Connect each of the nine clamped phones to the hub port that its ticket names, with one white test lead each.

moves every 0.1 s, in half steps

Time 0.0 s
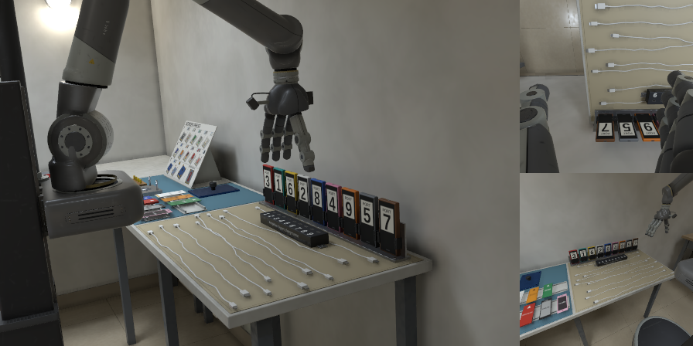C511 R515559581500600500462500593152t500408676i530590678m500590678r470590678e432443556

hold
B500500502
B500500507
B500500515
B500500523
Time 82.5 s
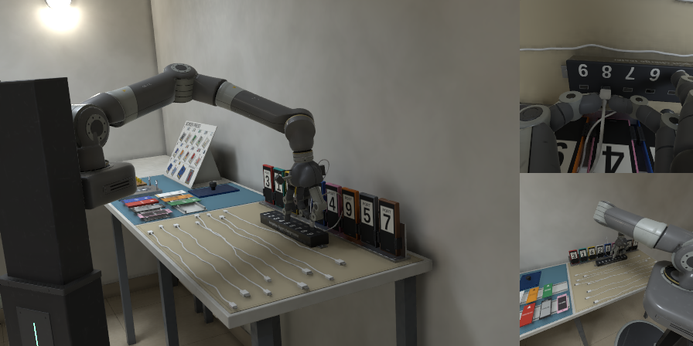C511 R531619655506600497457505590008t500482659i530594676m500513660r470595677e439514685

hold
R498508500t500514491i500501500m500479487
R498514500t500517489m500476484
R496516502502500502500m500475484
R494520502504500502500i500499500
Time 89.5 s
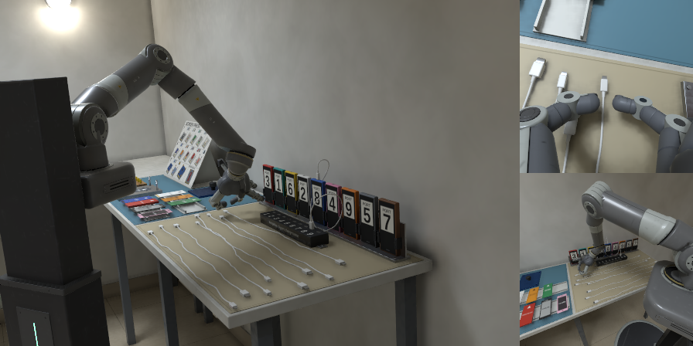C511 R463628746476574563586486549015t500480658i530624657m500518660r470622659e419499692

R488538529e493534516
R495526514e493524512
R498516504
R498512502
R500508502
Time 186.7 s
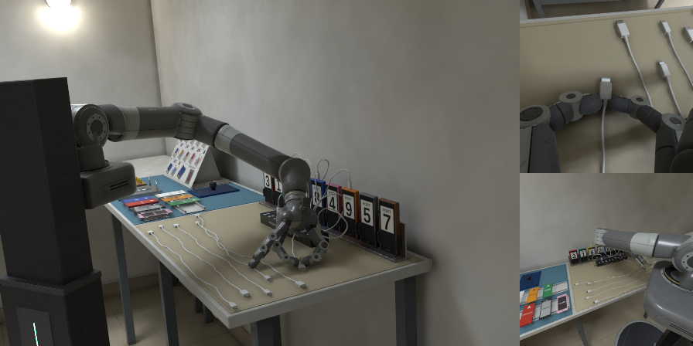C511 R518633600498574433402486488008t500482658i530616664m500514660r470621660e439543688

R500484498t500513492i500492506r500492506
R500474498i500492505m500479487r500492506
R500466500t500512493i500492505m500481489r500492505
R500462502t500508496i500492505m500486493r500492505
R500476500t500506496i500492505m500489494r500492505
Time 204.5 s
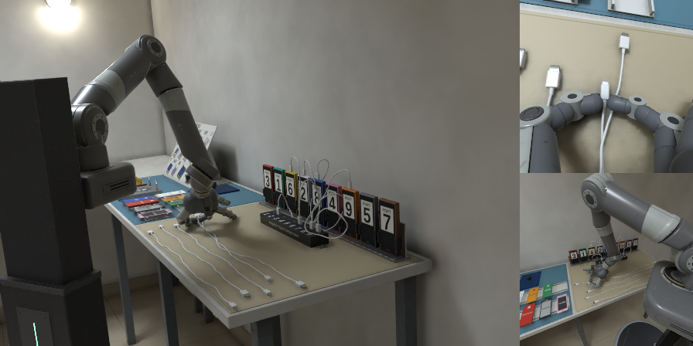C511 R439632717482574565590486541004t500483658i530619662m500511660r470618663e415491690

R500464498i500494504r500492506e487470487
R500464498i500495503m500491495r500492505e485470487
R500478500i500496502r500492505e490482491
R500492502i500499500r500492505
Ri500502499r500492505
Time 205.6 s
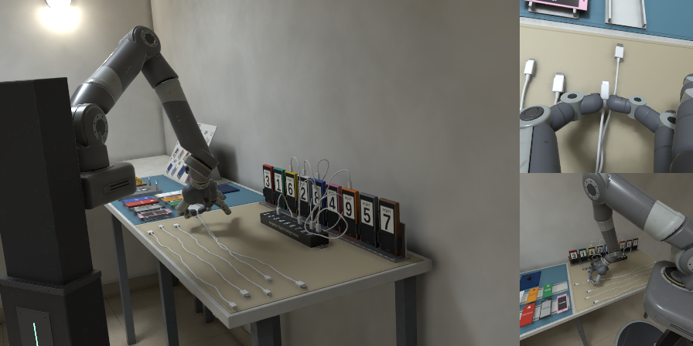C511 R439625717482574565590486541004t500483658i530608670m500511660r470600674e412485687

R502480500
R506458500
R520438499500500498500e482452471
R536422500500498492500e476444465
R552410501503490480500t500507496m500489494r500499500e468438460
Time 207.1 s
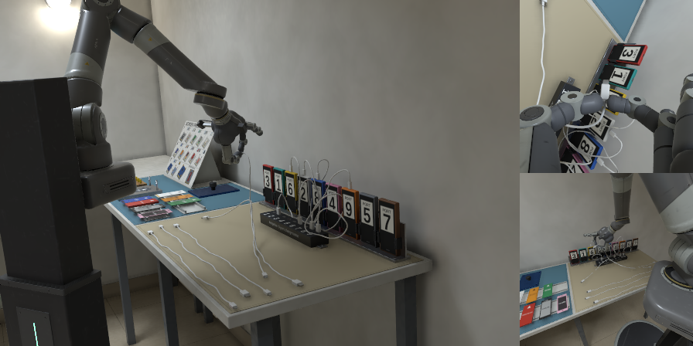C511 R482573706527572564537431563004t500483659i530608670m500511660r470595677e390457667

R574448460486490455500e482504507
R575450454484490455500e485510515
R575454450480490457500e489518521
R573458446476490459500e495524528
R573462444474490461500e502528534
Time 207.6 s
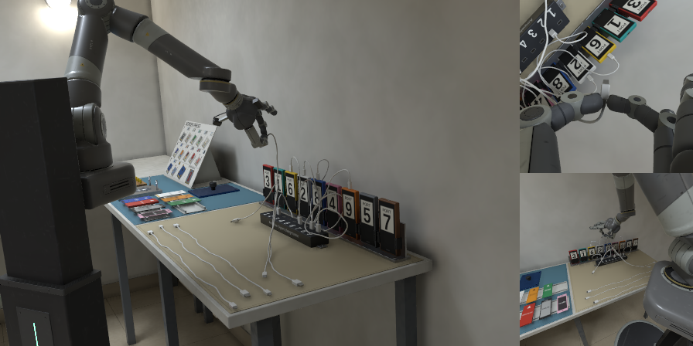C511 R503559693549567555501436577004t500483659i530608670m500511660r470595677e387461671

R577470444472490464500e516536539
R583480446468488466500e532544544
R591492451466486470500e550552545
R597506455465486472500e564560543
R596524457463484474500e574570542
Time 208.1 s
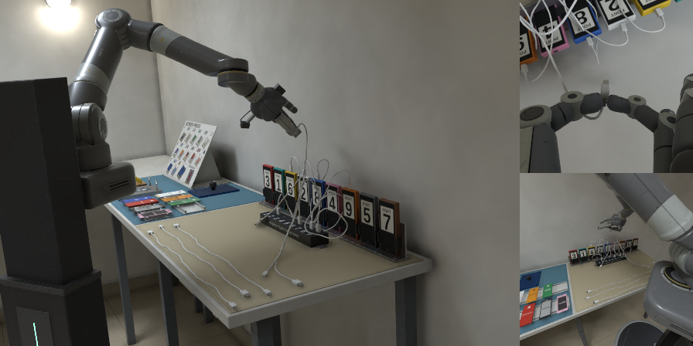C511 R527555678562566542474466591004t500483659i530608670m500511660r470595677e399473682

R590544461463482476500e578578540
R580570466467482480500e578588536
R566592473471482482500e575594530
R545598480481488489500e557584523
R525590487492494494500e543568514
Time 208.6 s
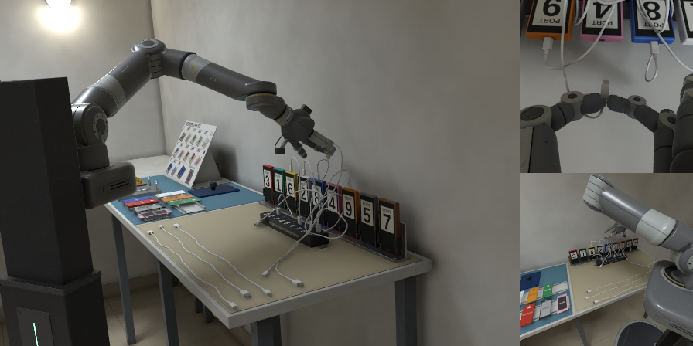C511 R548574669567566534456499590004t500483659i530608670m500511660r470595677e419496690

R508572494
R502554498
R500534500500502500500t500512492i500499500m500483489r500499500
R500520500t500509495m500487493r500498500
Rt500507496m500490495
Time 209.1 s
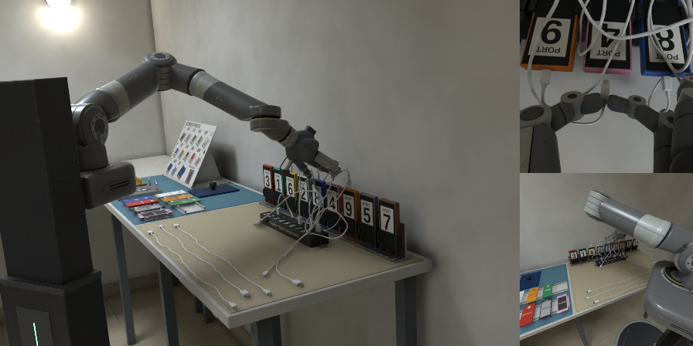C511 R549587668568566534456500590004t500483659i530606672m500511660r470594677e424504692

Rt500509495m500488493r500501500
R498500502t500510494i500506496m500486492
Rt500509495i500506496m500488493
Rt500507496m500490495r500499500
Rr500499500
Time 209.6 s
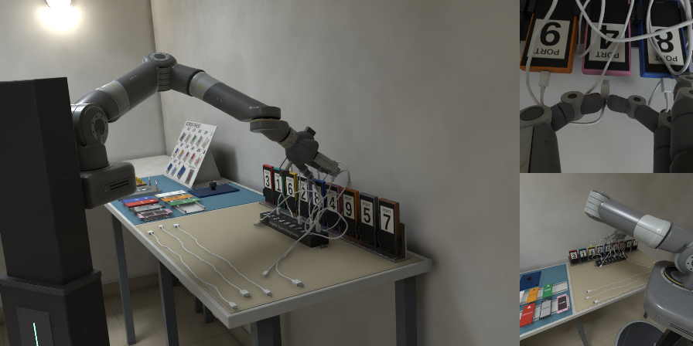C511 R549588668568566533456500590004t500483659i530602674m500511660r470594677e424504692

R500502500498500500500
R502506504496500498500
R502508506496500498500
R500508502t500508495m500488493r500501500
R500506498t500507496m500490494
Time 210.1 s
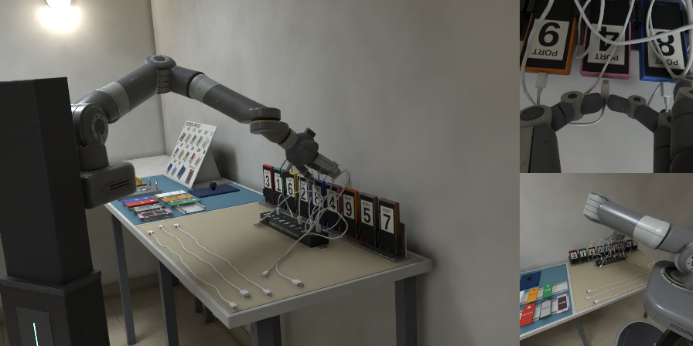C511 R549589669568566532455502590004t500483659i530602674m500511661r470594676e423506693

R498506498
R498506500t500508496m500489494
Rt500509495i500506496m500487493
Rt500510494m500485491
Rt500511493m500483490
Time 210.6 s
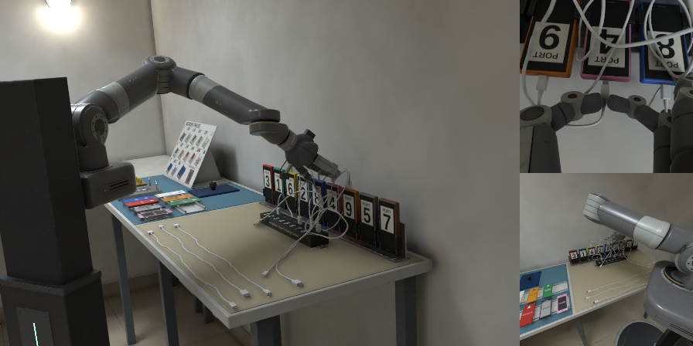C511 R549590669568566532456502590004t500483659i530603674m500511661r470595676e423506693

Rt500512493m500482489
R500502500498500504500t500513492m500481488
R502502502495502512500r500499500
R502502502491502520500t500511493m500483490e506492494
R502502502487502525500t500512493
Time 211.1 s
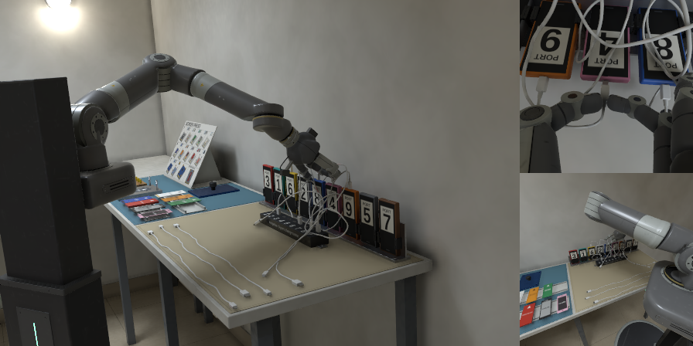C511 R549590669565570530456502590004t500484659i530603673m500511661r470595676e424505692

R504500502485502527500m500482489
R504500502482502529500
R502500502482502529500
R502502502483502527500
R502502502483502527500
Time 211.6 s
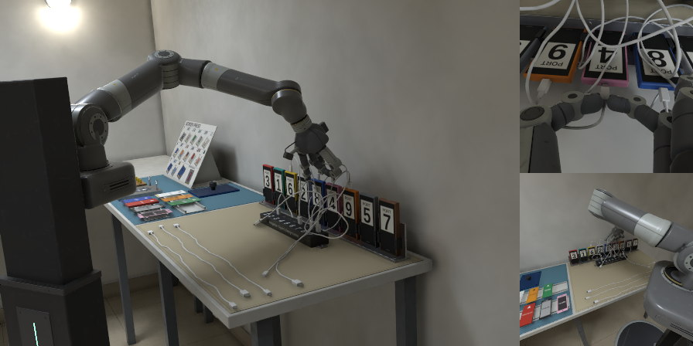C511 R549590669542589516457504590004t500484659i530603673m500511661r470595676e430503688

R502502500483502527500
R504504500485502527500
R502504502485502527500
R502504502485500527500
R502506502487500527500
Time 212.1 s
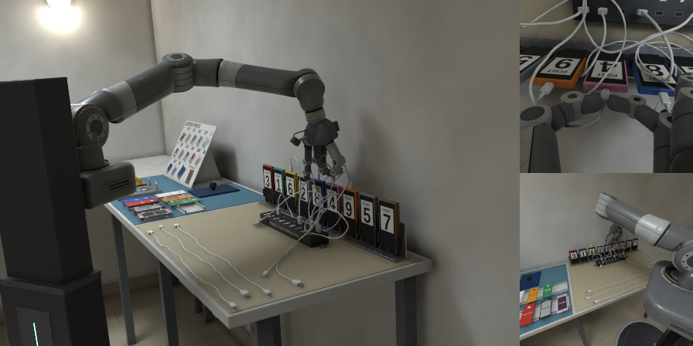C511 R549590669518598501457507590004t500483659i530603673m500511661r470595676e440506682

R500506500491500522500
hold
hold
hold
hold
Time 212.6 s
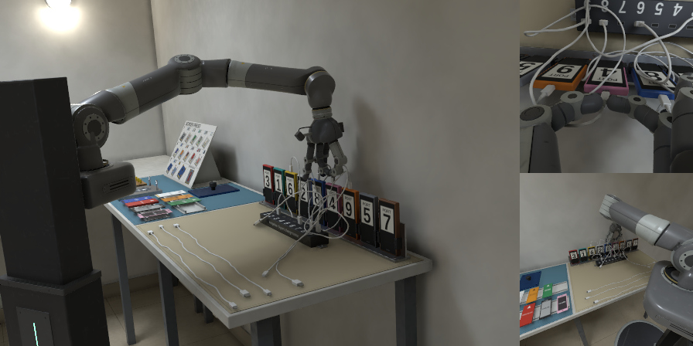C511 R549590669509600496456507590004t500483659i530603673m500511660r470595676e445508678

R500506502496500500500t500516489m500476484r500501500
R500506504494500498500t500518488m500474482
R498510504496500498500
R498514502r500499500
R498518504
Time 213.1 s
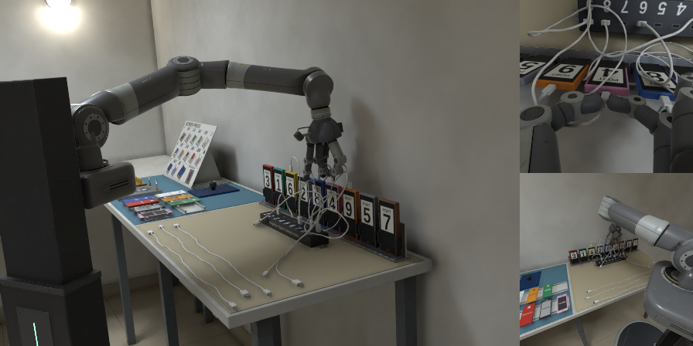C511 R549590669511599493457511589004t500483659i530603673m500511660r470596676e444509680

R498522504
R498526506
R498528506
R498532506
R500534506
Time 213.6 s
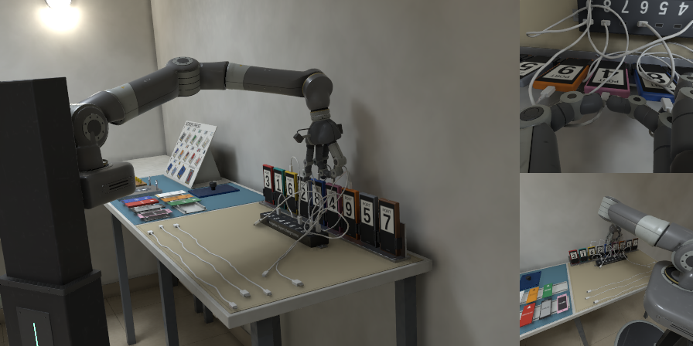C511 R549592669511599493457511590004t500483658i530603673m500511660r470595676e444510680

R502526506
R504526506
R504520506
R502516506
R502510506
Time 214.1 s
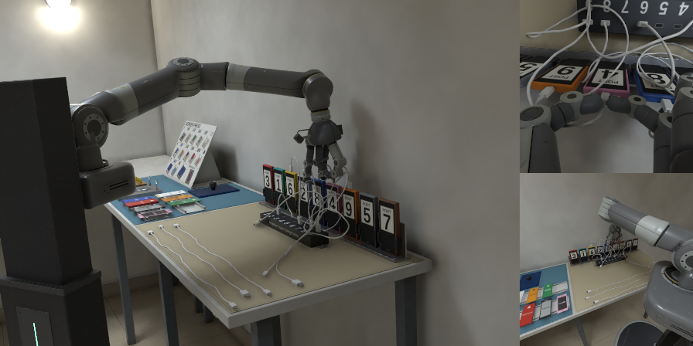C511 R549592669511599493457511589004t500483658i530603673m500511660r470595676e444510680

R500506506
R500504506
hold
hold
R500502504t500517490i500503498m500477485r500503499
R500498504t500508494i500513491m500489492r500513493
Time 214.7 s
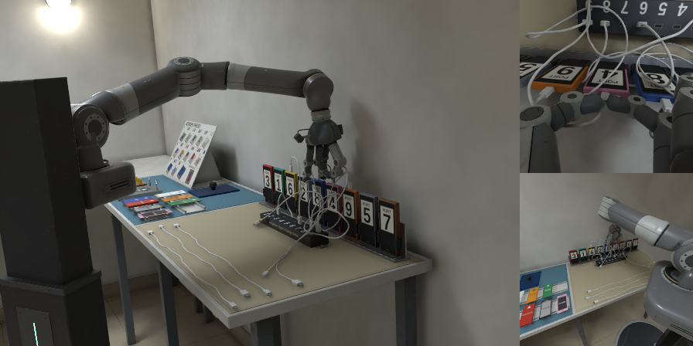C511 R549592669510599493457511589004t500483659i530603674m500510660r470596675e444509680

R500494504t500499498i500520485m500504498r500521488
R500486506t500495500i500518487m500509500r500526483
R498474504t500495499m500511500
R498464502t500495499i500505496m500508501r500510492
R498452502i500505495m500503501
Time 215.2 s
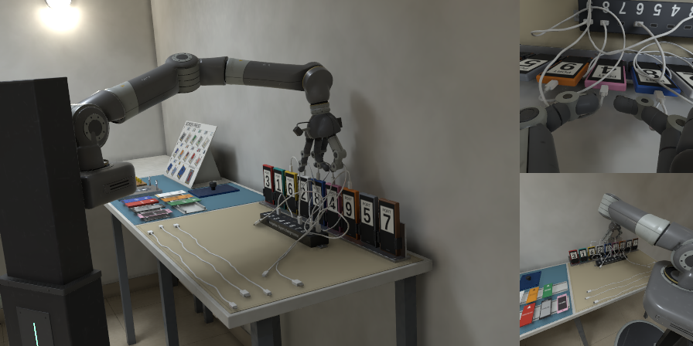C511 R549585670510599493456511589019t500478658i530622660m500520660r470624658e443506680

R496444502t500498499
R492444500t500499500
R490450495t500501501i500503497e490480497
R488464491i500503497
R488480493i500503497
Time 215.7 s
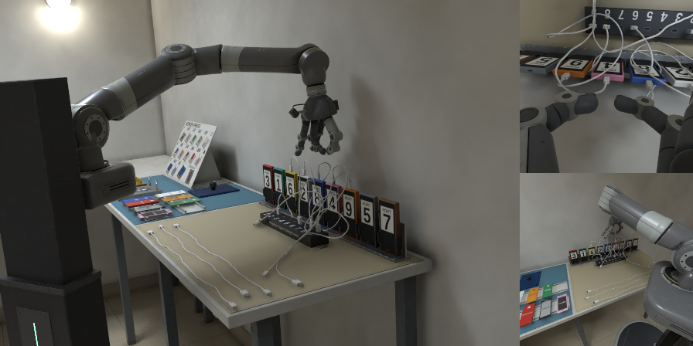C511 R546573669510599493456510589019t500478658i530620661m500520660r470625657e441500679

R492490498t500501500i500503497
Ri500503497
R500500498i500503497
Ri500506494
R500500500
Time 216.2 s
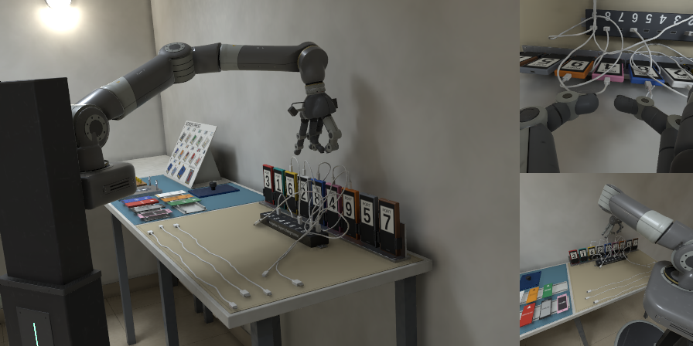C511 R546572668510599493456510589019t500478658i530618663m500520660r470625657e440499679

hold
R490500491t500501500m500498499
R471496472t500504498i500503497m500493497r500498502
R453502447508498504500t500502499i500506495m500497498r500499500
R438518423519496511500t500505498i500503497m500493497r500497503
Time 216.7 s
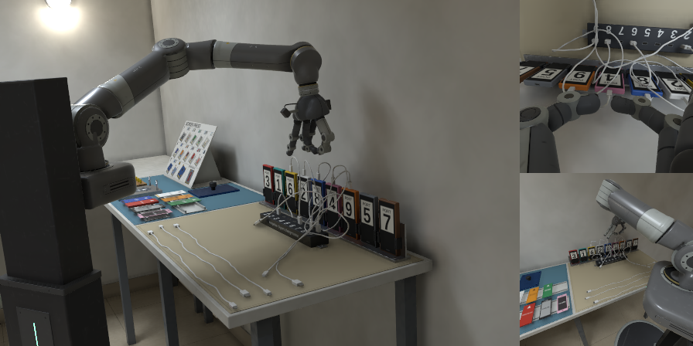C511 R538572661508600498455506589012t500480657i530620661m500516658r470622659e436495680

R437534405529494516500t500500501i500506494m500502502r500502498
R439544401537490518500e537460444
R443548403537486516500r500503497e554472435
R443554403533482514500e560486431
R443558401526478509500m500501500e559502437
